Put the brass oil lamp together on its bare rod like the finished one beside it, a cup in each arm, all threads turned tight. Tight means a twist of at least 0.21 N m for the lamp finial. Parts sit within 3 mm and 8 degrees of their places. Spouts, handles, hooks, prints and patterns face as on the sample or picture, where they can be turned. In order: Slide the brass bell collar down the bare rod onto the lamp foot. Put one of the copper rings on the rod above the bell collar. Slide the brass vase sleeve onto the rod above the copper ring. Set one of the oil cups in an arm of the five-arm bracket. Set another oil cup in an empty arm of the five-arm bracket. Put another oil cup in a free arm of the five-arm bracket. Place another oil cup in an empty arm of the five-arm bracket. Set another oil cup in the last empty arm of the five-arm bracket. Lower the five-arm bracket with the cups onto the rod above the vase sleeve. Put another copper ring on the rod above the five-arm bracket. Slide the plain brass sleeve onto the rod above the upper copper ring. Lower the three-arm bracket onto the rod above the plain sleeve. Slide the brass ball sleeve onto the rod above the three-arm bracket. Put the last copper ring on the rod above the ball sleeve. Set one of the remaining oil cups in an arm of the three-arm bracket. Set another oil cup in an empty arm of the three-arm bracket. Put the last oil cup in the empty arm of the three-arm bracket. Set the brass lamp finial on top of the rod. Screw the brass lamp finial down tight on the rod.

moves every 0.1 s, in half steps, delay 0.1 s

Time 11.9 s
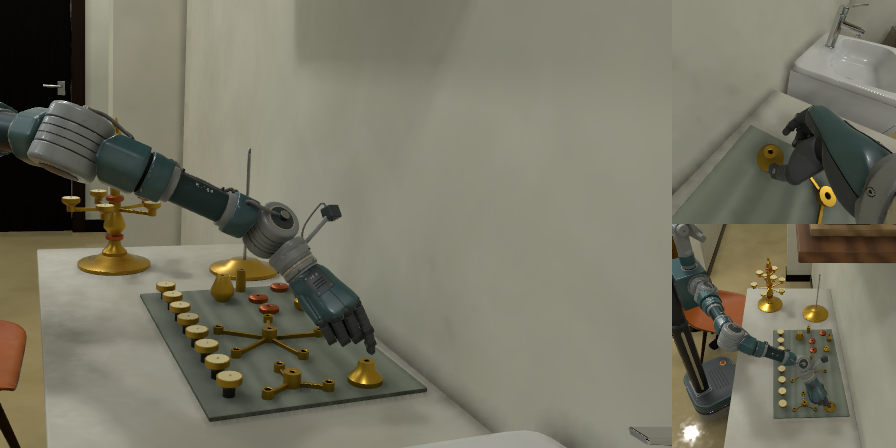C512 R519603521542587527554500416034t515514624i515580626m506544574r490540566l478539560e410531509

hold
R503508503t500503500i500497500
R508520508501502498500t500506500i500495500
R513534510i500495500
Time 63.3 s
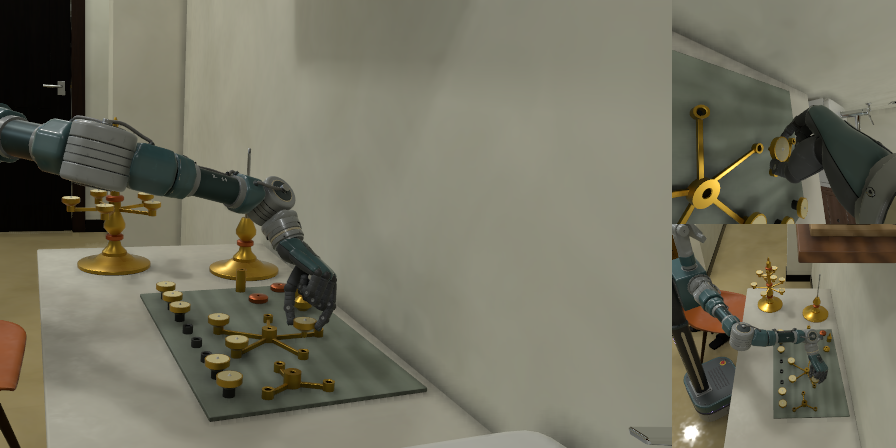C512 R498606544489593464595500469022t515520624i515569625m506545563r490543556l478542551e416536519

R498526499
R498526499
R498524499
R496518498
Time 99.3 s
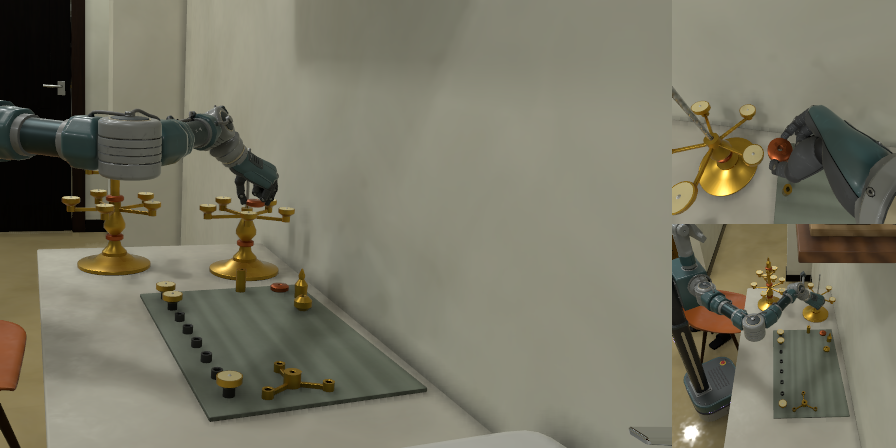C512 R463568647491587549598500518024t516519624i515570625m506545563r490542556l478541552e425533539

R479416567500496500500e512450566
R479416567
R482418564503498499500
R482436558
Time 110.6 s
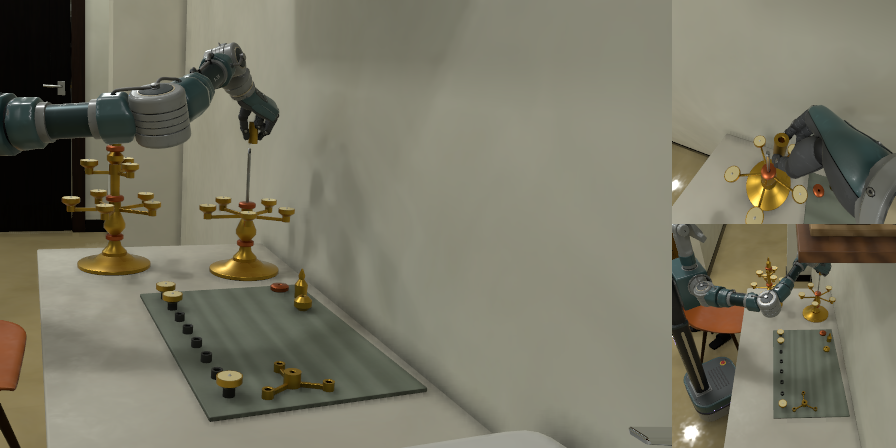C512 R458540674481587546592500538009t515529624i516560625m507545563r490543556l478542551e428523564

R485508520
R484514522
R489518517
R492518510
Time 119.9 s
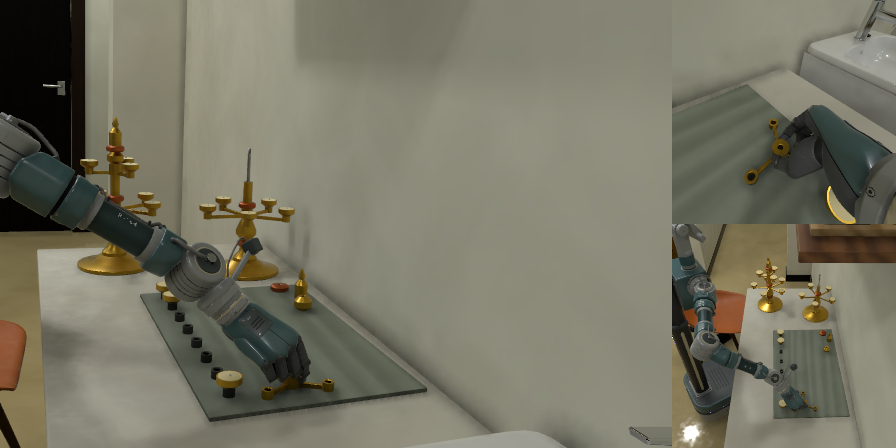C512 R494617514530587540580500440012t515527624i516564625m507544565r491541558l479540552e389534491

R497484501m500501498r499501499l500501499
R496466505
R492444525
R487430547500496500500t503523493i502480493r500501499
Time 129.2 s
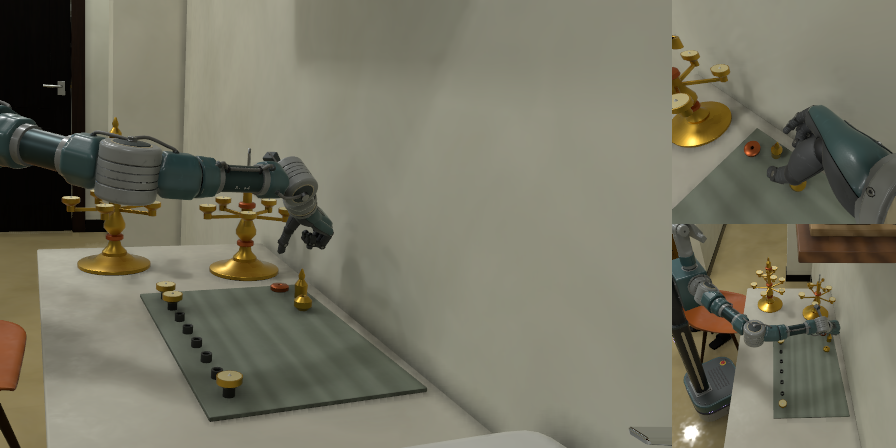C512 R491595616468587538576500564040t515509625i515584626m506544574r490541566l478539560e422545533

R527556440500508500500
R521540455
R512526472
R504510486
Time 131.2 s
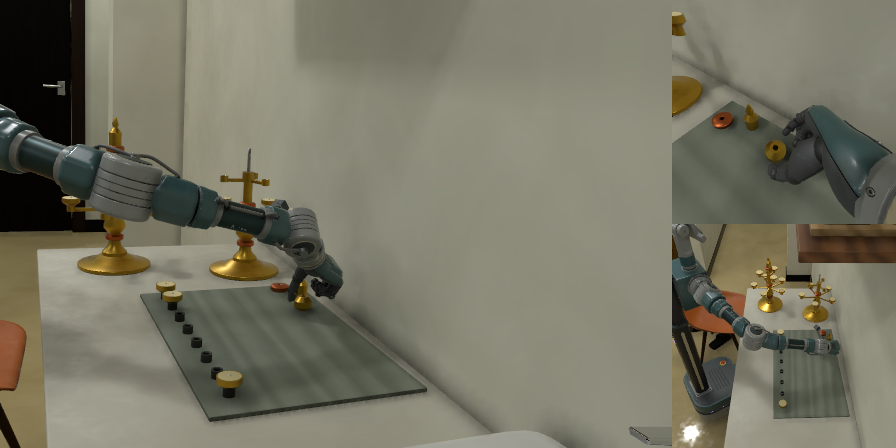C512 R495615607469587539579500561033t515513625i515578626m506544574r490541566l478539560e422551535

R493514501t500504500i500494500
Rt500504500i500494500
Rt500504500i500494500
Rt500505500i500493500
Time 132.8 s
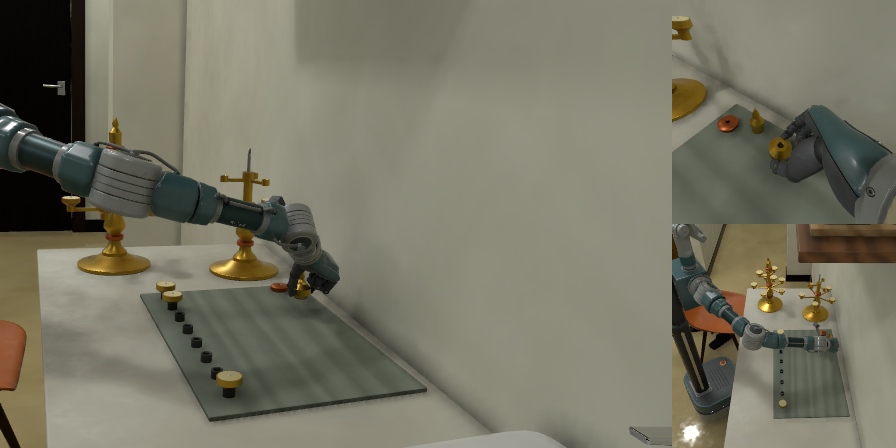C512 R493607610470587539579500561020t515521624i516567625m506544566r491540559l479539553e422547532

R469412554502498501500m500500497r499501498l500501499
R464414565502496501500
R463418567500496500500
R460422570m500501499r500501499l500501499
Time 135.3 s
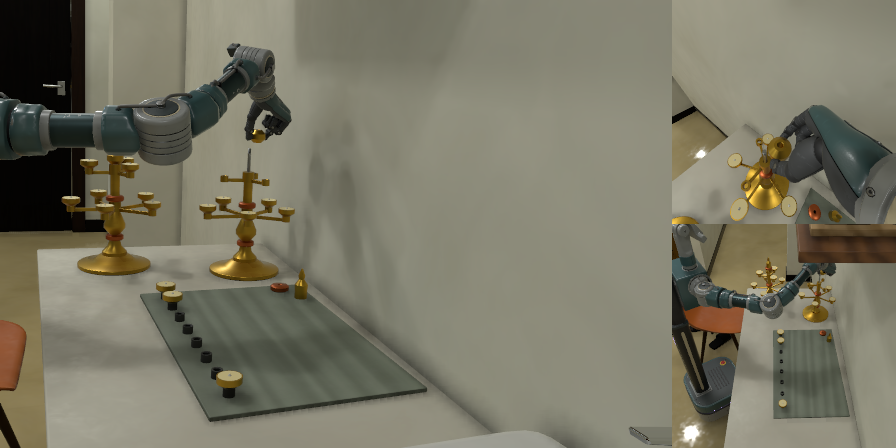C512 R461540674466587537574500567020t515521624i516567626m506545563r490543556l478542551e428530569

R496500498
hold
R496498498
hold
R493498501
R488500508
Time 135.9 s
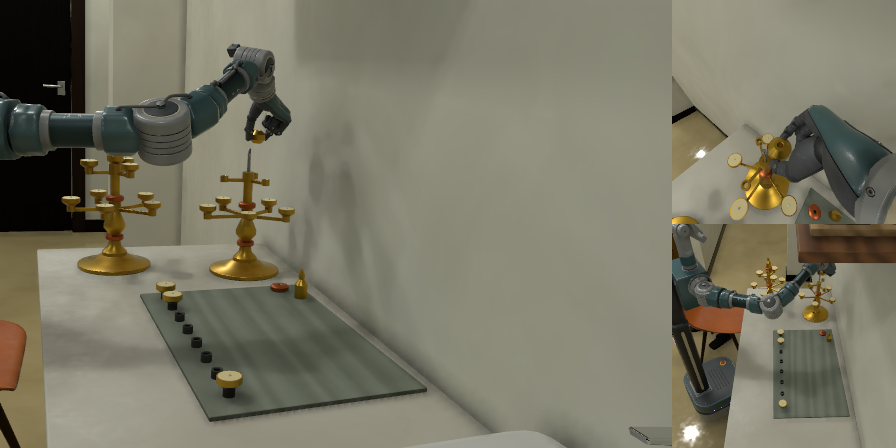C512 R461540674466587537574500567020t515521624i516567626m506545563r490543556l478542551e428530569

R480506518
R472510525
R474512522
R485514511
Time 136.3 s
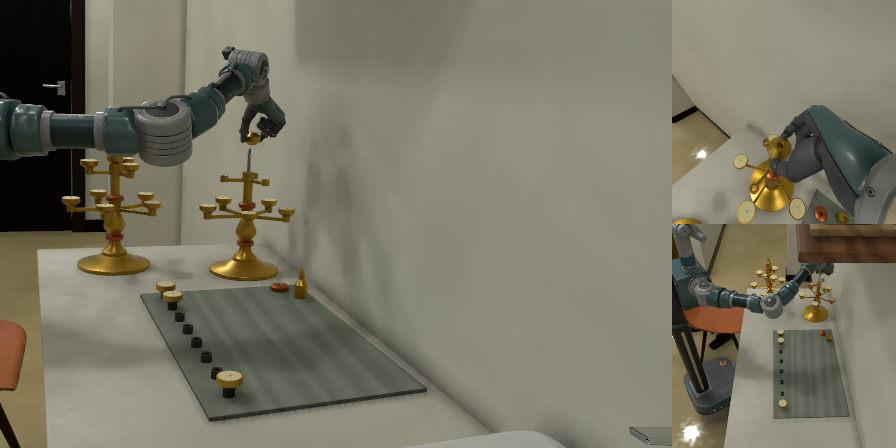C512 R456542679466587537574500567020t515521624i516567626m506545563r490543556l478542551e428531571

R492514503
R496514498
R496508498
hold
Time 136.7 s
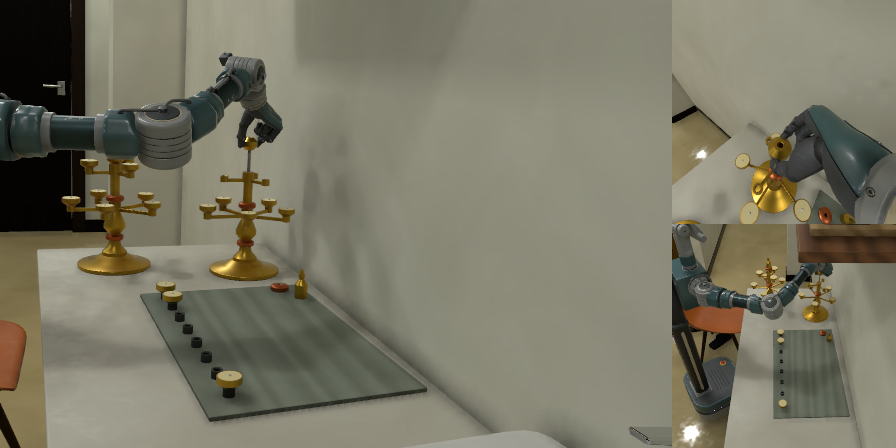C512 R456545679466587537574500567020t515521624i516567626m506545563r490543556l478542551e428533571

hold
R496498498
hold
R498504499
R498514499
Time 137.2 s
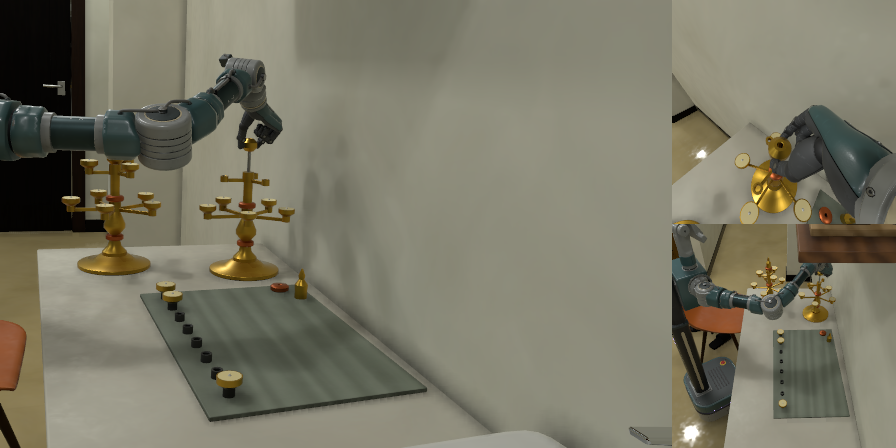C512 R456546679466587537574500567020t515521624i516567626m506545563r490543556l478542551e428533571

R498528499
R496540500
R496542500
R496534498
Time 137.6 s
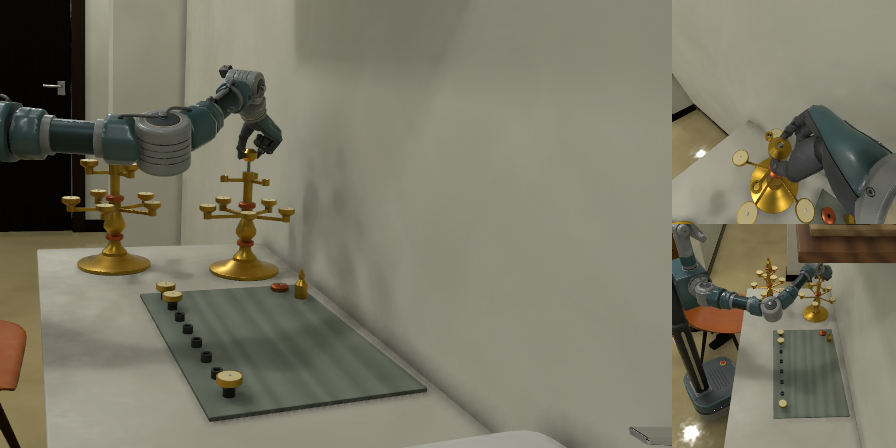C512 R456554679466587537574500567020t515521624i516567626m506545563r490543556l478542551e428536569

R498524499
R496518498
R496510500
hold
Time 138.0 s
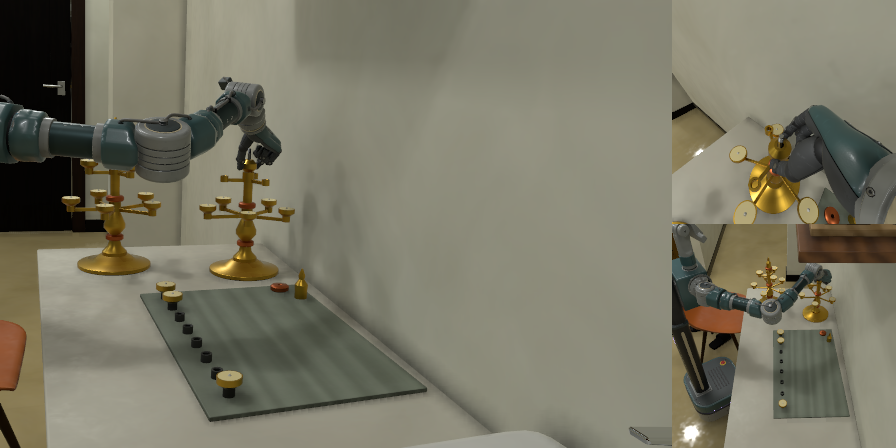C512 R456558679466586537574500567020t516521624i516567626m506545563r490543556l478542551e428538568

hold
Rt500511498i501488497
Rt499500500i500499500
R496498498t500499500i500501500
R496496498t500499500i500502500
R499484497t500498500i500502500
R500472494t500497500i500502500
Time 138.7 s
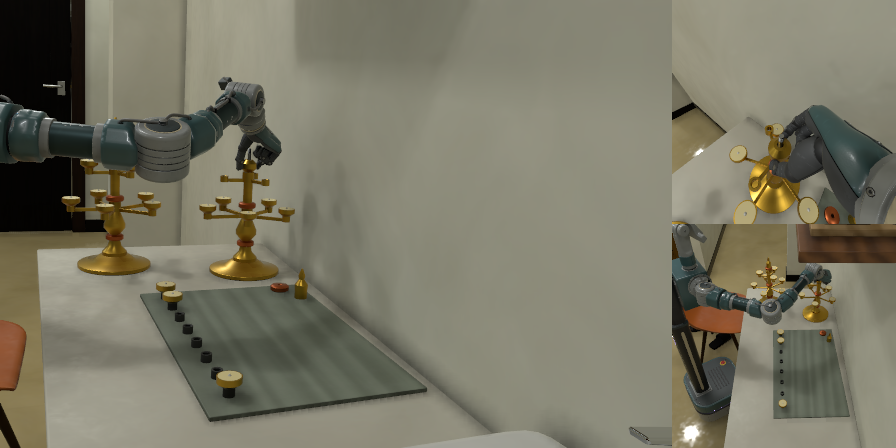C512 R456557679466587537574500567024t515518625i516570626m506545563r490543556l478542551e428538568

R507466479500502500500t500493500i500509500m500499504r500499504l501498502
R515468459500508500500t500489500i500514500m500499506l500499503
R525482441501514498500t500490500i500514500m500500506r500498507l501498506
R529504432500520500500t500495500m500500506l500500504
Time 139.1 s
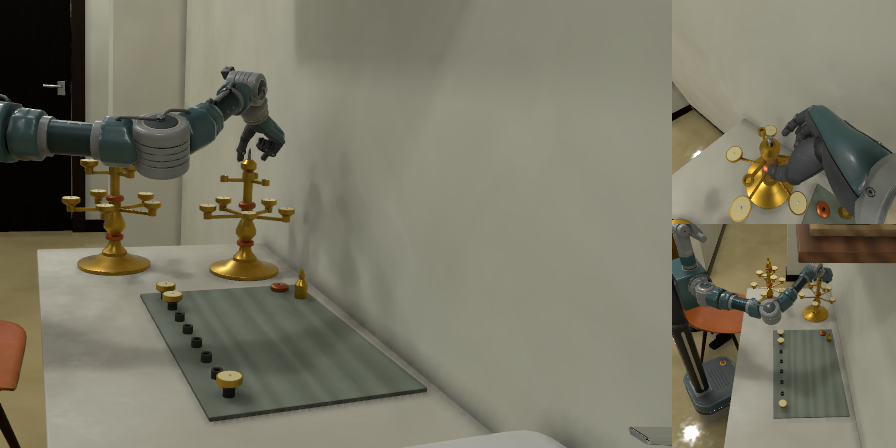C512 R460552671469587539578500563040t515508625i516583626m506544568r490541560l478540554e428536562

R530534428500526500500m500500505r500501503l500500502e497502429
R532556429500530500500m500499504r500500502l500500502
R530568433500532500500r500500502
R527578440500532500500
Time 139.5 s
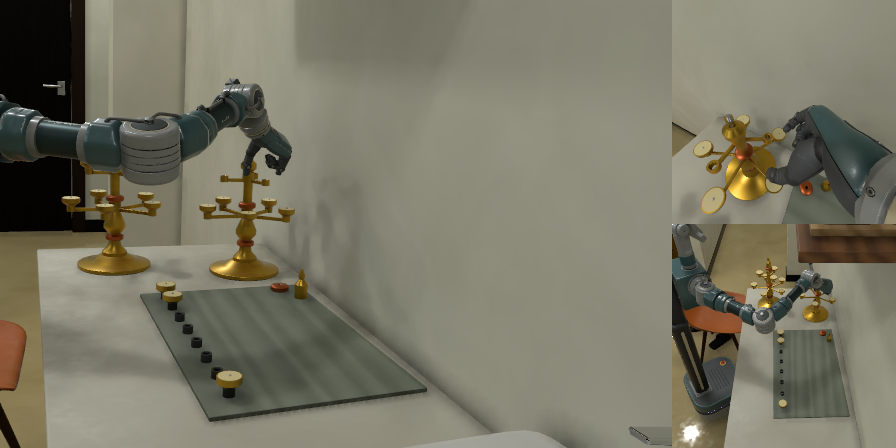C512 R468562656478586545590500545043t515507625i516587626m506543573r490541564l478540558e427538547

R524582447500532500500m500500501r500499501l500500501
R521586450500532500500r500499501
R519588454500532500500
R519590456500532500500l501499501
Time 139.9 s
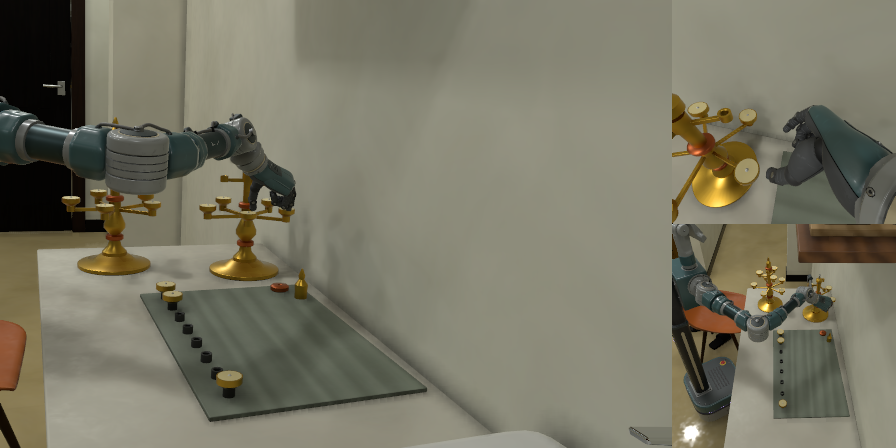C512 R473579646488586549597500525043t515507625i516587626m506543574r490540566l478540559e425540539

R518592458500532500500
R515590463500530500500
R513584469500524500500
R511574474500518500500
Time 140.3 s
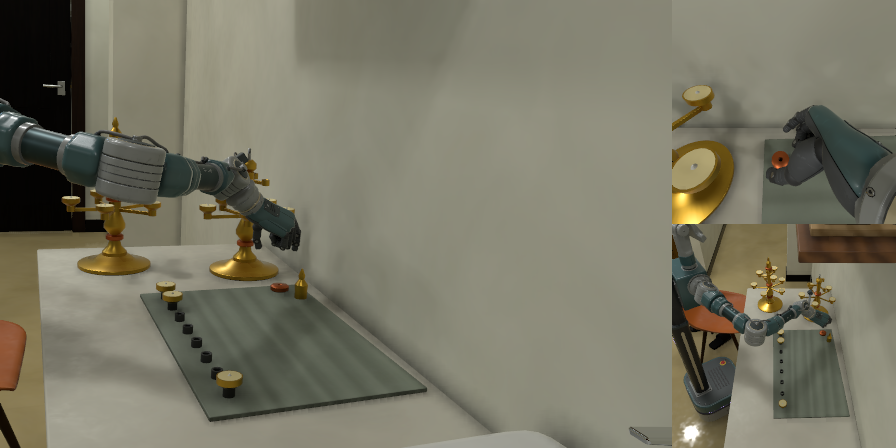C512 R478601637500586550600500501043t515507625i516587626m506543574r490540566l479539560e423545535

R508554482500510500500
R503534488
R500514494
hold
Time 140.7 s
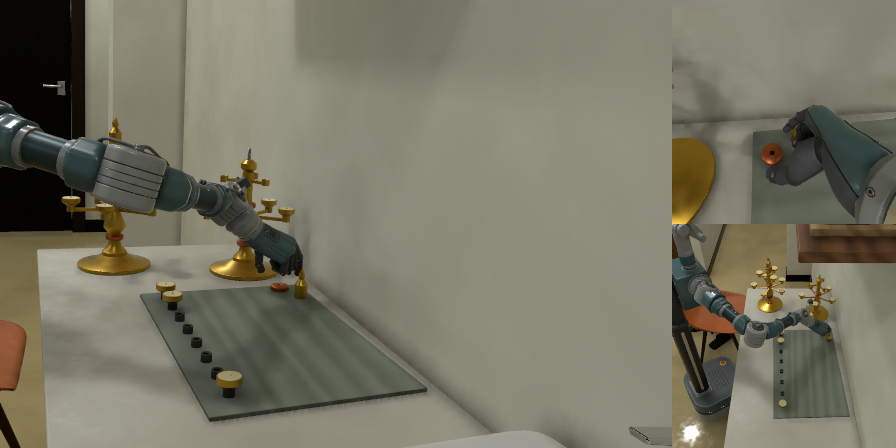C512 R479610634502586551600500496043t515507625i516587626m506543574r490540566l479539560e423547536

R498498499
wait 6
R498502504t500504500i500497500e503496508
R500510506
R500520511498502499500
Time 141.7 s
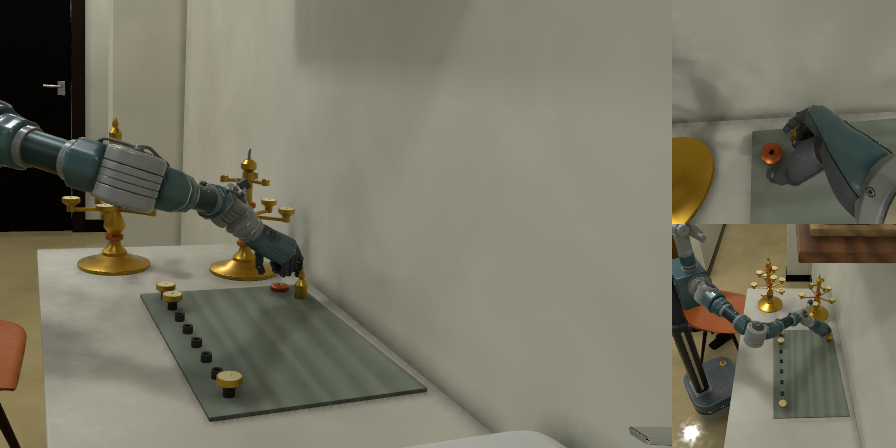C512 R480610634502586550600500496041t515509625i516585626m506543574r490540566l479539560e423547537

R498528514t499503500i499497500
R496530514t499503500i499497500
R498528510t500503500i500497500
R498522506t500503500i500496500
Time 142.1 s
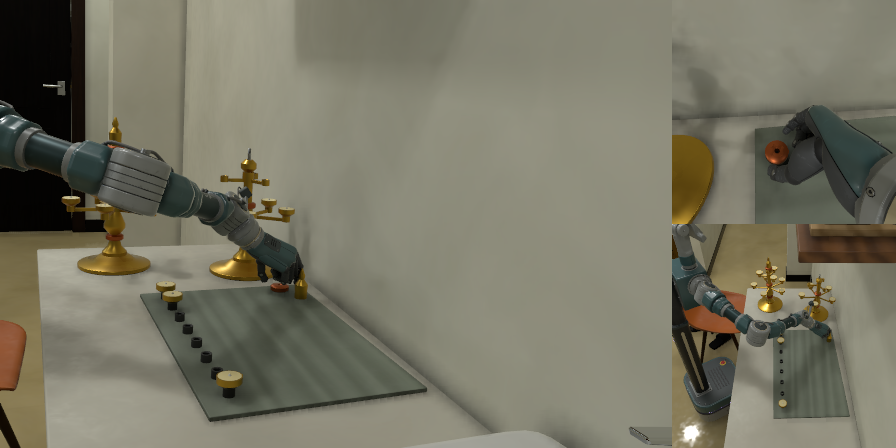C512 R480617637502587550600500495035t515513625i515582626m506543574r490540566l479539560e424550541

R497514501t500503500i500495500
R496506500t500504500i500495500
Ri500494500
R497504501t499504500i500493500
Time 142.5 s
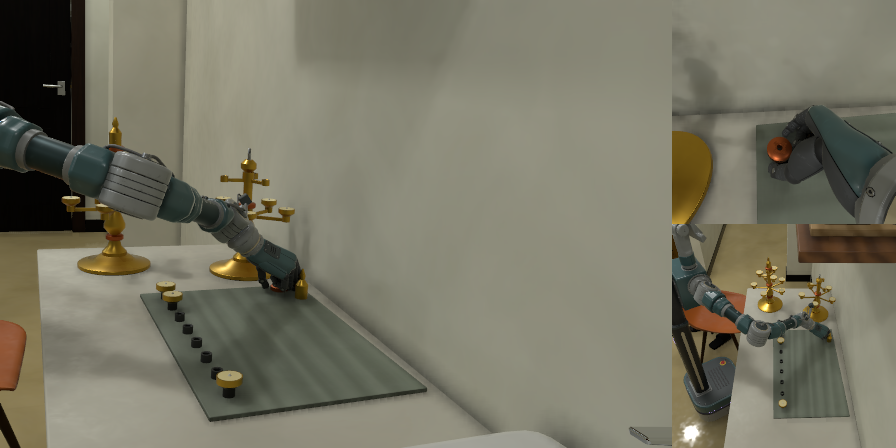C512 R480619638502587550600500495030t516515625i515577626m506543574r490540566l479539560e424551542

Rt499505500i500493500
Ri500492500
Rt499505499i500492499
Rt499502500i500495499
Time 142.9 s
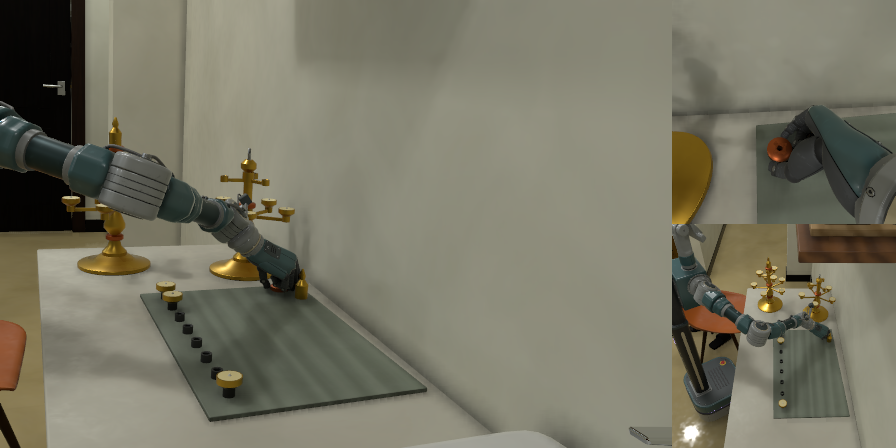C512 R480619638503587550600500495026t516517625i515572626m506543574r490540566l479539560e424551542

Rt500507499i501491498m500500499r500500499l500500499
Rt500513498i501486497m500500497r500500497l500500497
Rt500517497i502483496l501500497
R496502500m500500497r500500497
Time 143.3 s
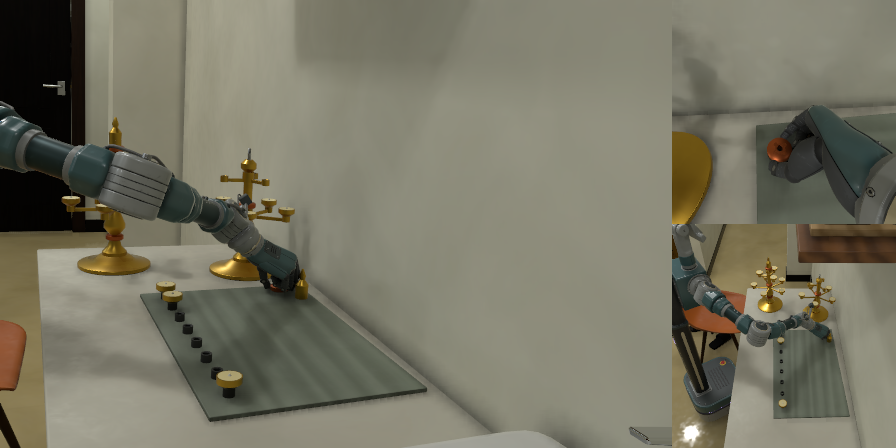C512 R480619638503587550600500495024t516518625i515570626m506543572r490540564l479539558e424551542

R496492500m500500497r500500497l501501497
R496476500m500500497r500500497
R493448506t501514497i502486496m500500497r500500497l500500498
R489426511500496500500t501510499i501490498m500500497r500500497l500500498
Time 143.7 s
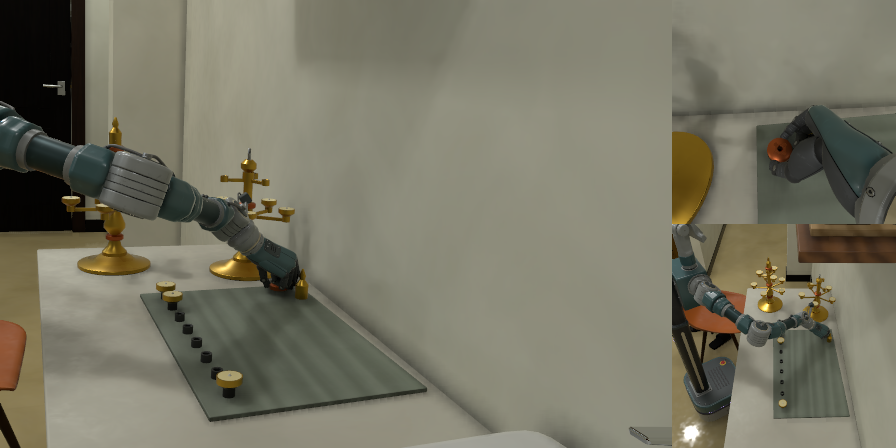C512 R480616638502587549600500495023t515518625i515569626m506543569r490540561l479540555e424549541

R488410514500494500500t501509499i501491498m500500497r500501498
R484402517500492500500t501511499i501490498m500500497r500501498l500501498
R482398518500490500500t501513498i501488497m500501498
R482398518500488500500t501514498i501487497m500501498r499501498l500501499
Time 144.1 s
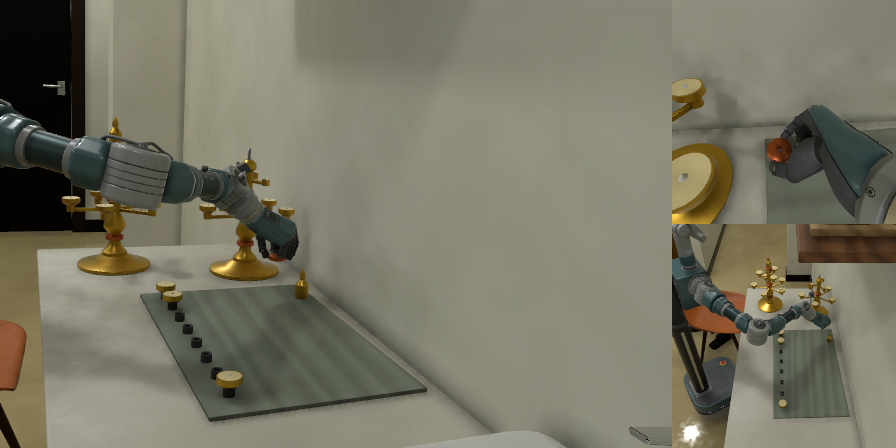C512 R477597642500587550600500500024t515518625i515569626m506543565r491540558l479540552e424544539

R477402523500488500500t501516497i501485496l500501499e505472504
R472404531500490500500t501517497i502484496m500501499r499501499e506478516
R469408539500490500500r500502499l500501499e508484527
R466414544500490500500
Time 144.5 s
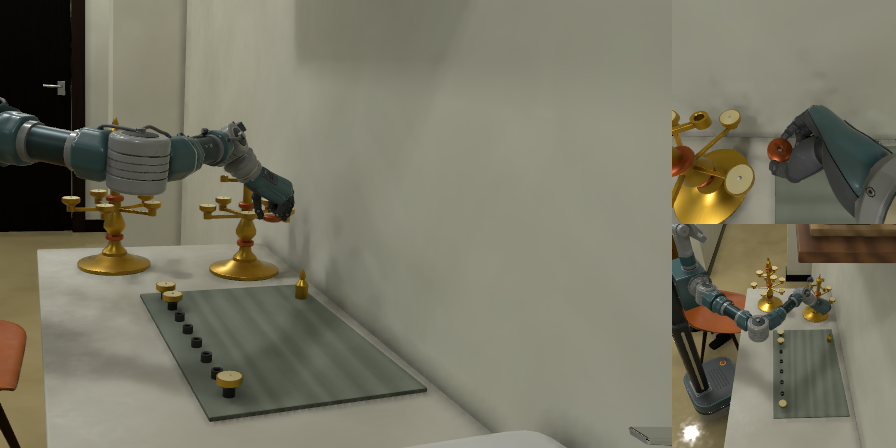C512 R473578646496587550600500507024t515518625i514569626m506545563r490541557l478541551e425540541

R467416549500490500500
R466418551500490500500
R463418552500488500500
R463420552500490500500
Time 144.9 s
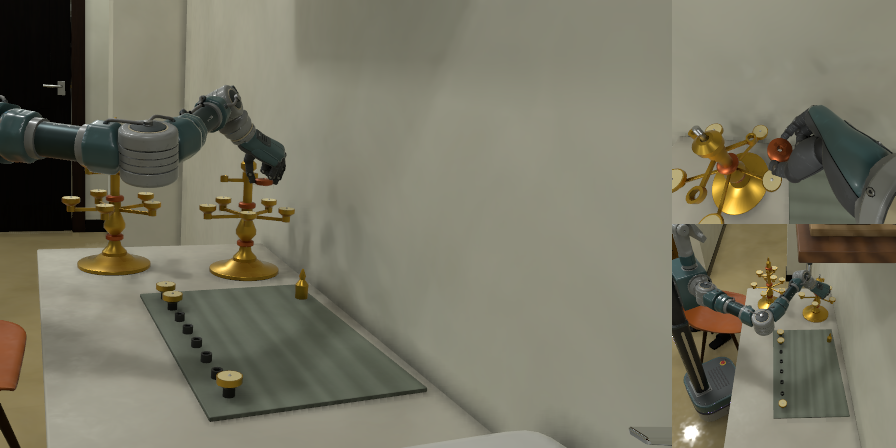C512 R466558658492587549599500516024t515518625i514569626m506545563r490543556l478542551e428537553

R465428548501492498500
R469438543
R476454531502498501500
R483470521
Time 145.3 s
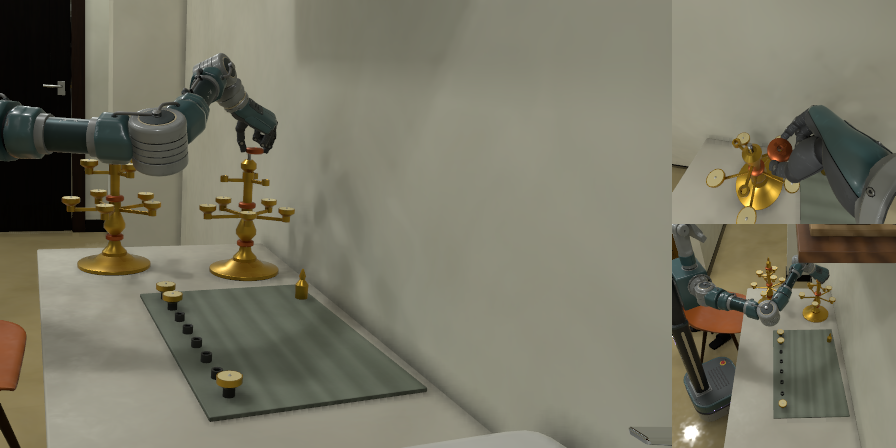C512 R459543669490587548598500521024t515518625i514569626m506545563r490543556l478542551e428533564

R492486508500500500500
hold
R496498498
hold
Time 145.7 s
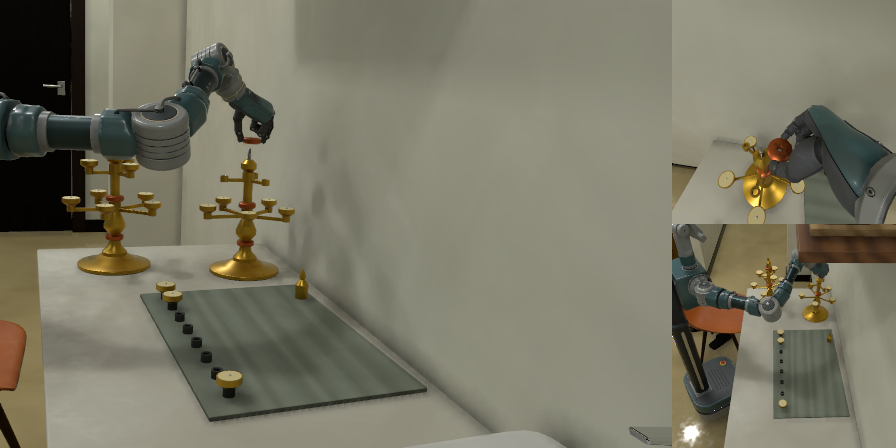C512 R458541670489587548598500521024t515518625i514569626m506545563r490543556l478542551e428532565

hold
hold
R496500509e500496506
R492504520e499494517
R486506533
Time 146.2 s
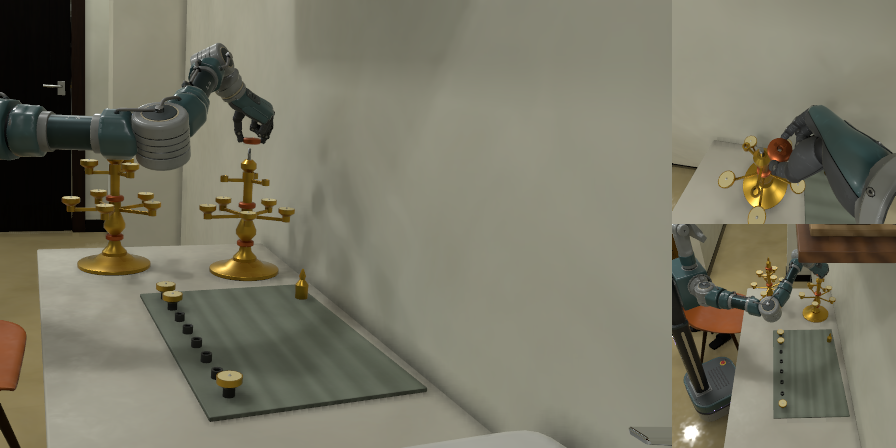C512 R458541672489587549598500521024t515518625i514569626m506545563r490543556l478542551e428531567

R486512540
R490514528
R494516515
R497514503
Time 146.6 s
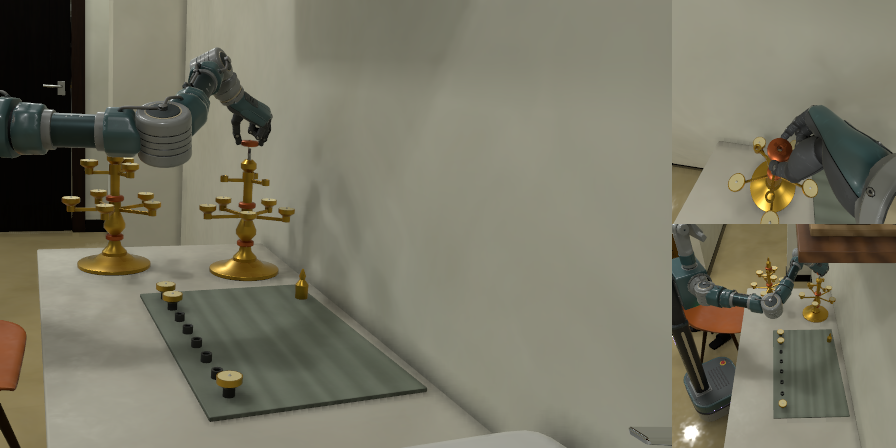C512 R456544679489587548598500521024t515518625i514569626m506545563r490543556l478542551e428532572

R496512500
R496506498
hold
hold
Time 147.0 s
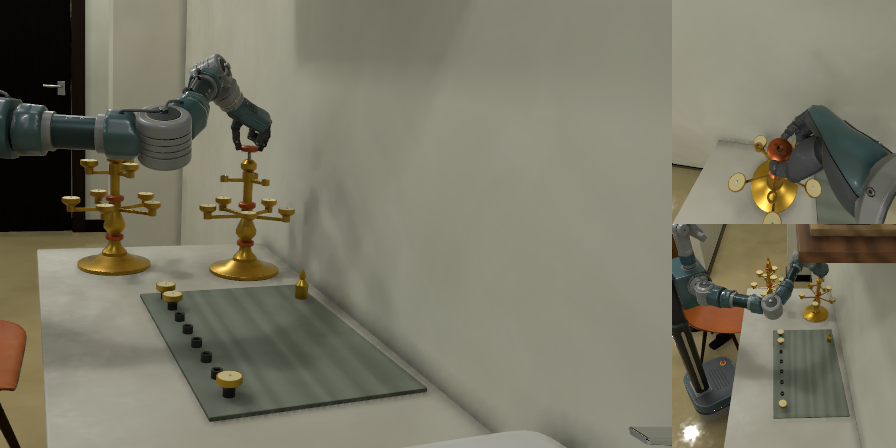C512 R456547679489587549598500521024t515518625i514569626m506545563r490543556l478542551e428533571

hold
R496502498
R496508498
R497514501
R497516501
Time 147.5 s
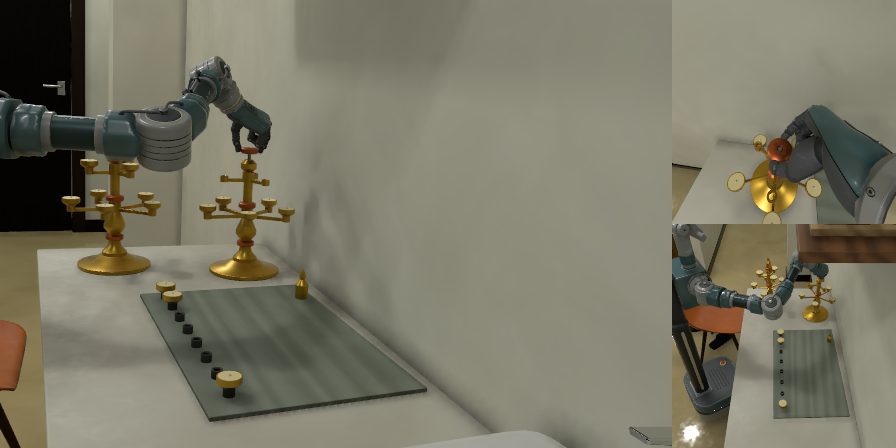C512 R456549679489587549598500521024t515518625i514569626m506545563r490543556l478542551e428534571

R496516498
R496514498
R496508498
hold
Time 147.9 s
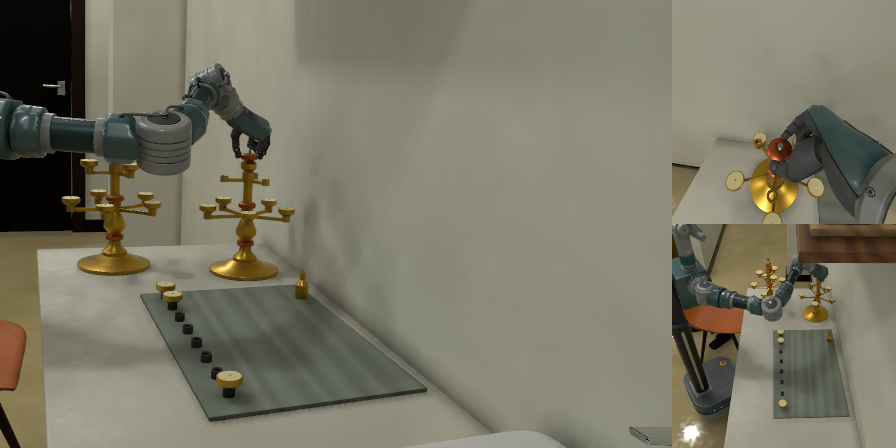C512 R456552679489587549598500521024t516518625i514569626m506545563r490543556l478542551e428535570

hold
hold
R497500501t500508499i501492499
Rt499500500i500500501
R498498499t500499500i500501500
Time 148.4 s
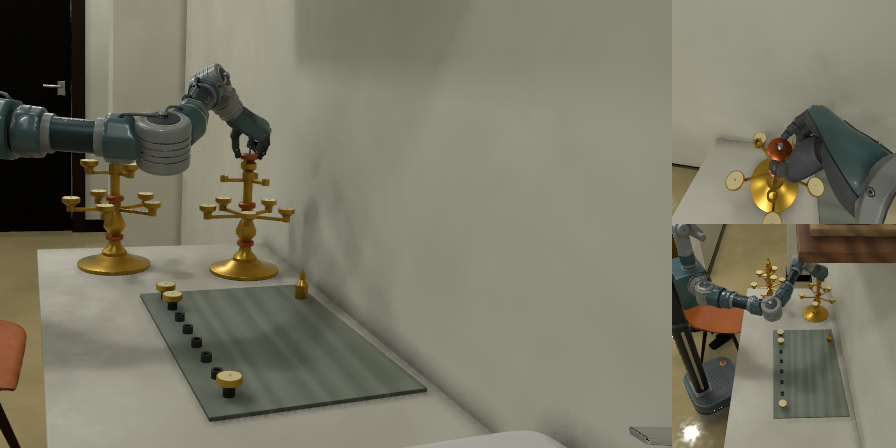C512 R456552679489587549598500521025t516518625i514570626m506545563r490543556l478542551e428535571

R496494498t500498500i500501500
R496484498t500498500i500502499
R492470492t500498500i500502500
R484462476498496499500t500493500i501510500m500499504r500499504l500499503
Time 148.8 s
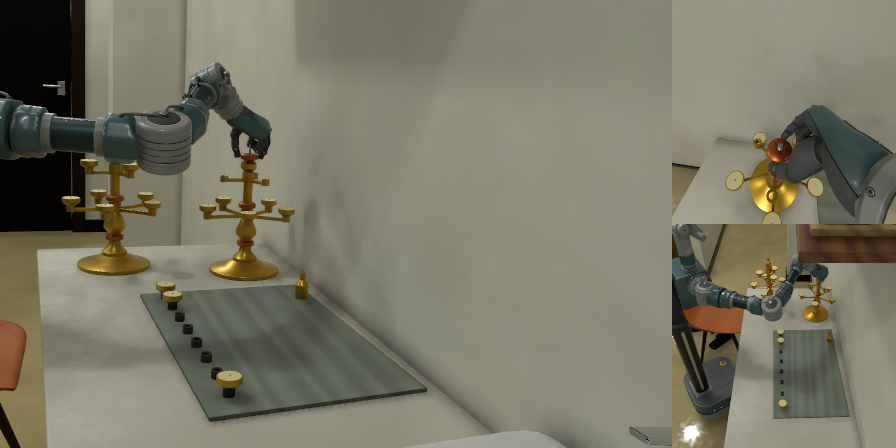C512 R456550679489587548598500521028t516515625i514572626m506545563r490543556l478542551e428534571

R475464457494492498500t500490500i501513500m500500506
R466484436491484496500t499493499m500500506r500497504l501498506
R460508425486476496500t499498499m500500506r500499505l500499503
R460532420484472496500t500501500m500499505r500499505l500500503
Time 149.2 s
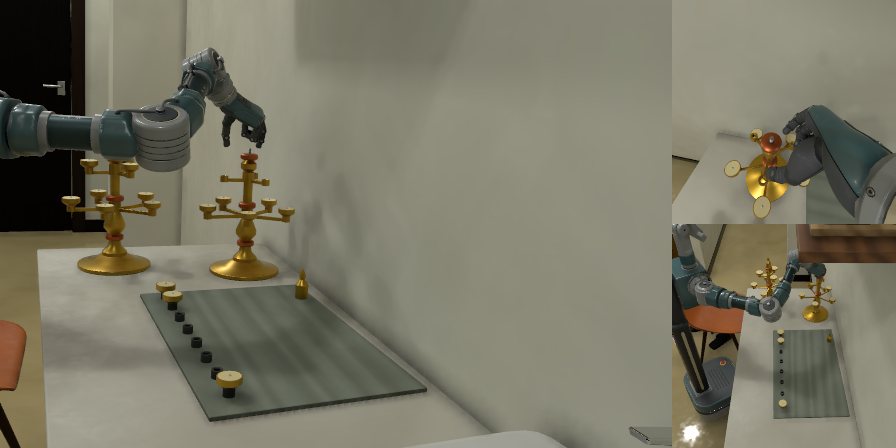C512 R450545668487589543596500530043t515507624i515585626m506545569r490540560l478540555e428533560

R457550421483470493500t500501500m500499504r500500504l500500502
R458562424483470493500
R461568427484470491500r500500502
R463572433484470491500r500500501l500500501
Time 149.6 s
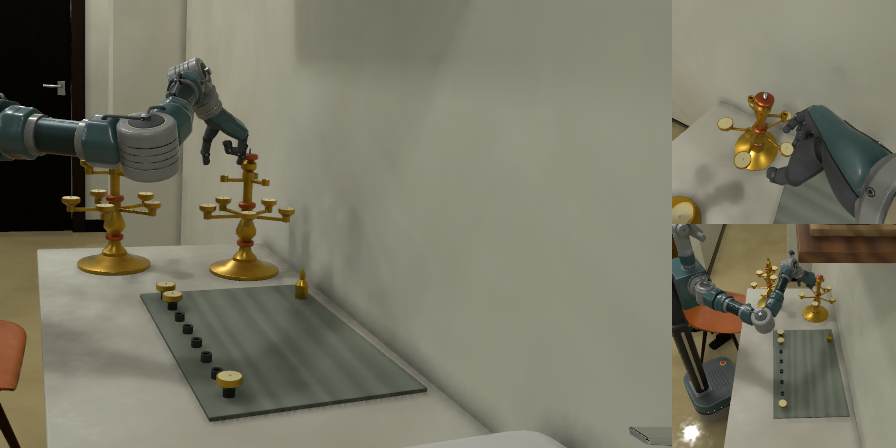C512 R441557650484594529587500550041t515508624i515585626m506543574r490540565l478540558e426536542

R464574435485470489500
R464576435485470489500
R464578435485470489500l501499501
R465580438488470488500
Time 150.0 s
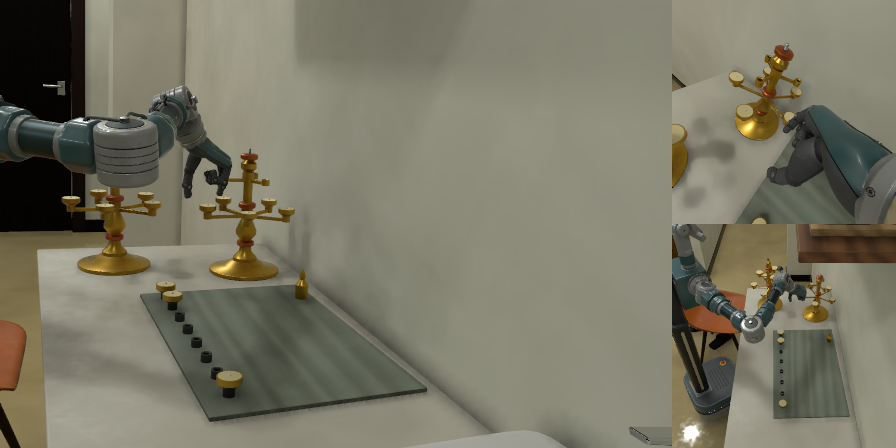C512 R434573635487598515573500568042t515508624i515585626m506543574r490540566l478540559e420536527

R467580439488470486500
R465580438489470485500
R465580440489470485500e472488454
R467574443492476488500e476490460
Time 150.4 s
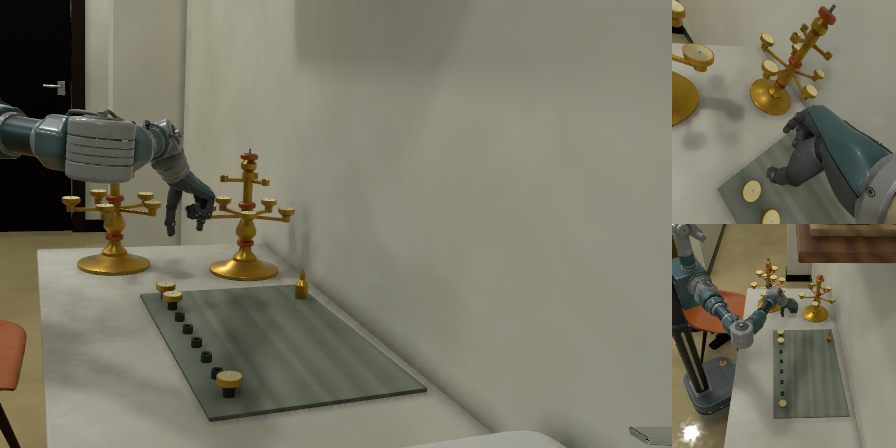C512 R428589623494600505558500581042t515508624i515585626m506543574r490540566l479539559e416533518

R473564452494482493500e479490467
R479546463497490497500e483488473
R485530474
R492514488
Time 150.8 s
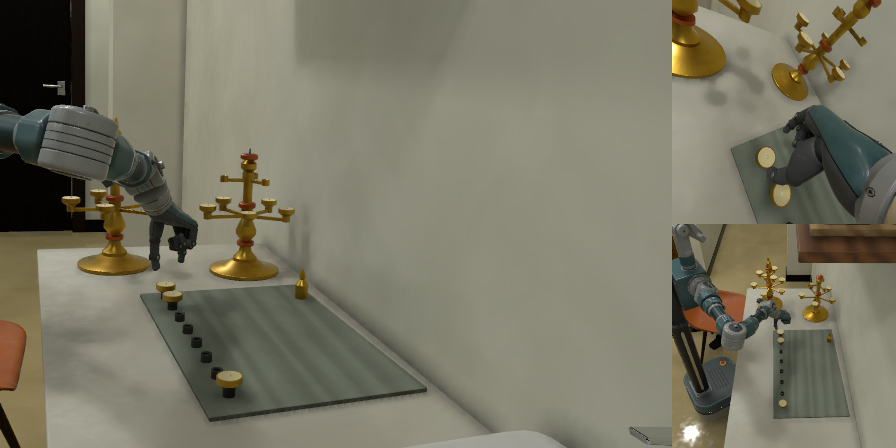C512 R422604612500600500546500589042t515508624i515585626m506543574r490540566l479539559e410531510

hold
hold
hold
hold
R496508498t500503500i500499500
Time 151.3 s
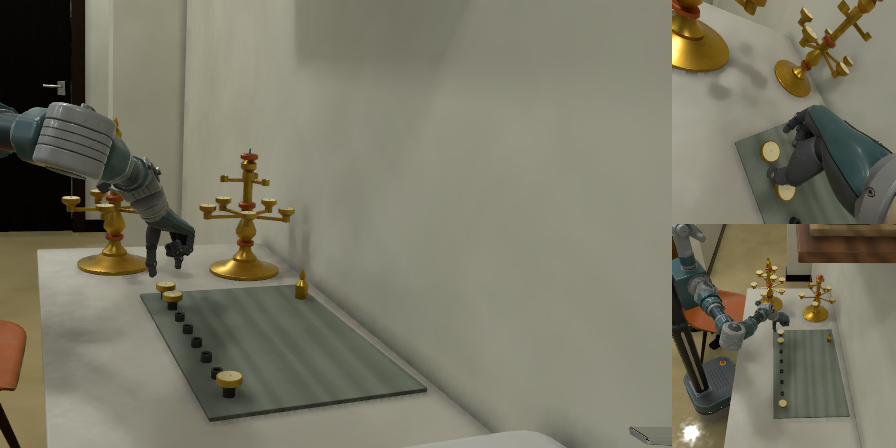C512 R422605611500600500546500589042t515508624i515585626m506543574r490540566l479539559e410531510

R496518498t500505500i500496500
R497530501501500498500t500505500
R499536502t500504500i500496500
R498534499t500504500i500496500
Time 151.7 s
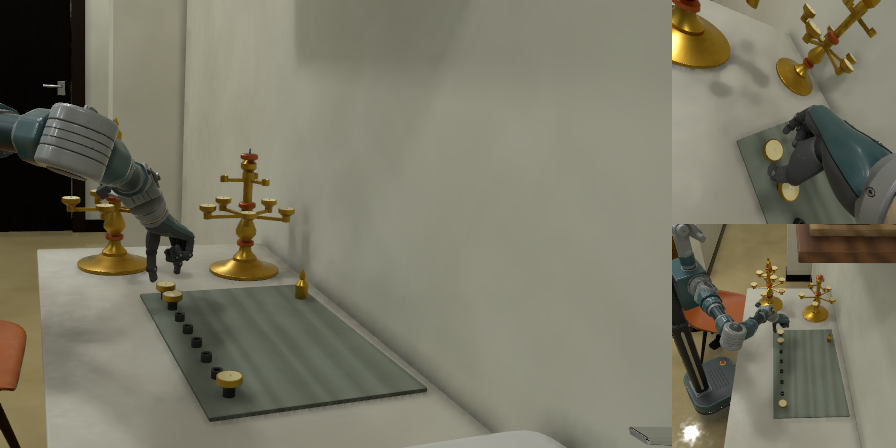C512 R422610611500600500546500589035t515513624i515582626m506543574r490540566l479539559e412532512

R498522499i500495500
R496510498t500503500i500495500
Rt500504500i500494500
Rt500504500i500494500
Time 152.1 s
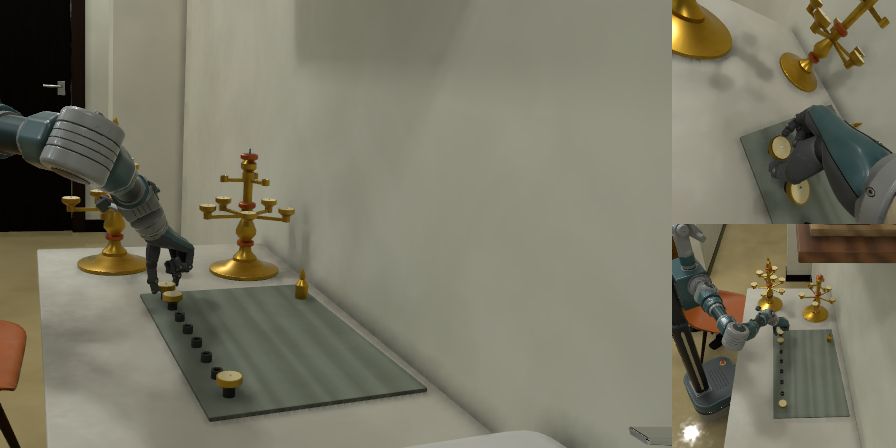C512 R422614611500600500546500589029t515516624i515576626m506543574r490540566l479539559e412533513

Rt500504500i500494500
Rt500504500i500493499
Rt500504500i500499499
R498500499t500502500i500495499
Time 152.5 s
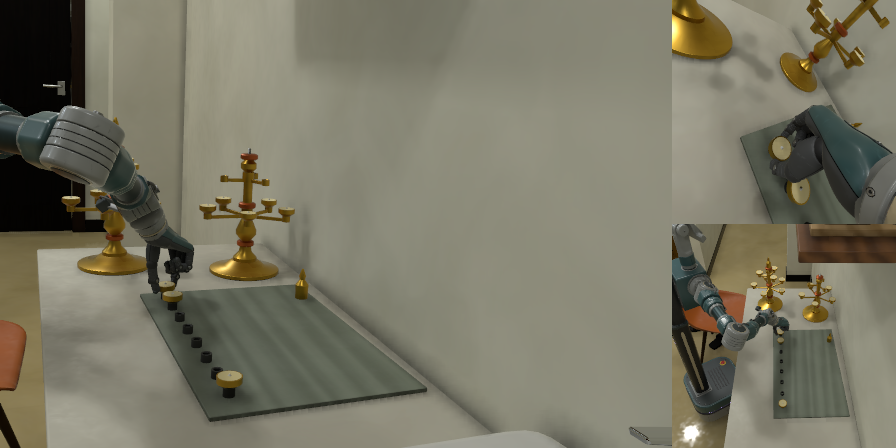C512 R422614611500600500546500589023t515520624i515571626m506543574r490540566l479539559e412533513

Rt500507499i501490498m500500498r500500498l500500499
Rt501513498i502484497m500500497r500500497l500500497
Rt501514497i502484496m500500497l501500497
Rt501515497m500500497r500500497
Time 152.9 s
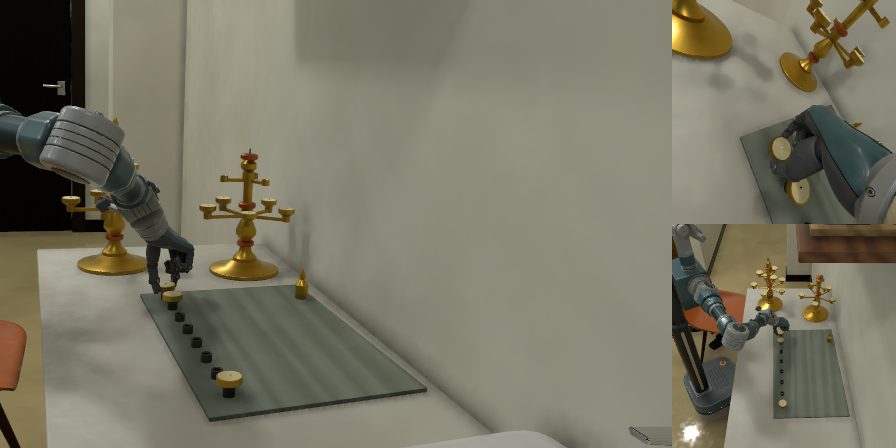C512 R422614611500600500546500589022t515521624i515570625m506544572r490540564l479539558e412533513

Rm500500497r500500497l501501498
Rm500500497l500500498
Rm500500497r500500497l500500498
Rm500500497l500500498
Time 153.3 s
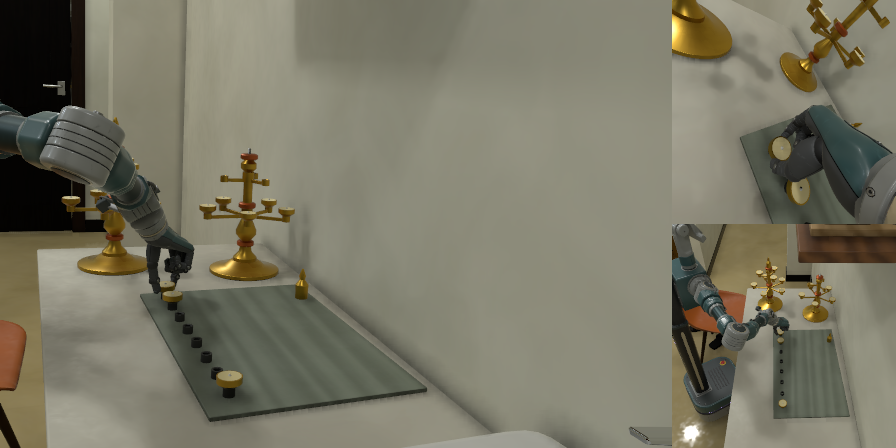C512 R422614611500600500546500589021t515521624i515570625m506544568r490540560l479539555e412533513

Rm500500497r500501497l500501498
hold
Rm500501498l500501498
R498494499m500501498r499501498
R496482498
